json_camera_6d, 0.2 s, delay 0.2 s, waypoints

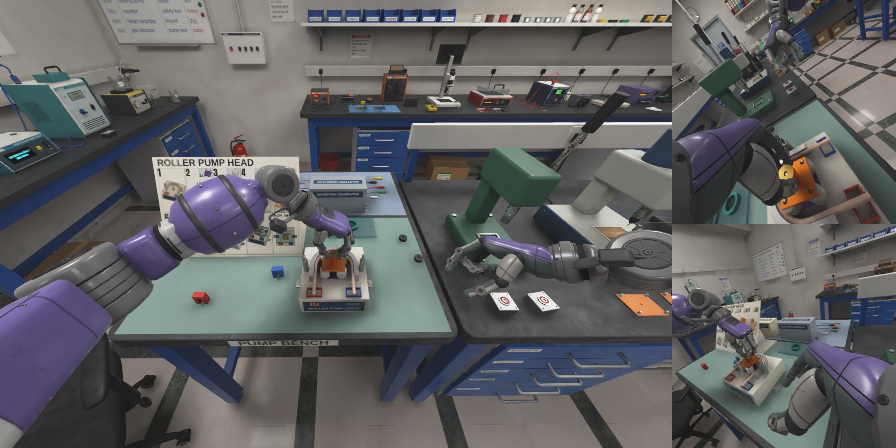R 237 104 427, -68 65 33, -27 -64 72, 26, tips 15 18 124, 15 75 125, 6 44 74, -10 40 66. L -5 71 547, 0 75 66, -99 8 -9, 16, tips 18 -30 123, 24 -61 125, 5 -61 125, -10 -43 56. Base. Head 0 41. Camera 545, 0 -75 -66
{"right": {"position": [0.237, 0.104, 0.427], "rotation": [-0.680, -0.407, -0.609, -0.266, -0.638, 0.723], "gripper": 0.026, "thumb": [0.015, 0.018, 0.124], "index": [0.015, 0.075, 0.125], "middle": [0.006, 0.044, 0.074], "ring": [-0.010, 0.040, 0.066]}, "left": {"position": [-0.005, 0.071, 0.547], "rotation": [0.116, 0.656, -0.745, -0.993, 0.080, -0.085], "gripper": 0.016, "thumb": [0.018, -0.030, 0.123], "index": [0.024, -0.061, 0.125], "middle": [0.005, -0.061, 0.125], "ring": [-0.010, -0.043, 0.056]}, "base": [0.000, 0.000, 0.000], "head": [0.001, 0.722]}

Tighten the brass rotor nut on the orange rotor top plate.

{"right": {"position": [0.237, 0.105, 0.427], "rotation": [-0.680, -0.407, -0.610, -0.266, -0.638, 0.723], "gripper": 0.026, "thumb": [0.015, 0.018, 0.124], "index": [0.015, 0.074, 0.125], "middle": [0.006, 0.044, 0.074], "ring": [-0.010, 0.040, 0.066]}, "left": {"position": [-0.006, 0.072, 0.547], "rotation": [-0.093, 0.658, -0.747, -0.996, -0.059, 0.072], "gripper": 0.001, "thumb": [0.015, -0.052, 0.115], "index": [0.022, -0.050, 0.121], "middle": [0.006, -0.050, 0.120], "ring": [-0.010, -0.043, 0.056]}, "base": [0.000, 0.000, 0.000], "head": [0.001, 0.721]}
